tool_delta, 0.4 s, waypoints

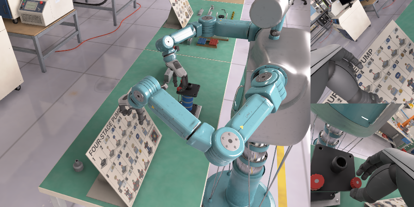R 122 784 1142, 0 100 -1, 61 -1 -79, 30, tips 15 24 125, 23 69 125, 6 70 125. L -81 675 782, 9 99 11, 79 0 -61, 44, tips 15 -6 124, 15 -87 125, 6 -44 74. Base. Camera 1783, 0 62 79, 100 0 0

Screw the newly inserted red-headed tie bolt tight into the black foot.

R497500510501501396501t500500500m500500500 L501501499500500500499t500500500i500500500m500500500 B500500500
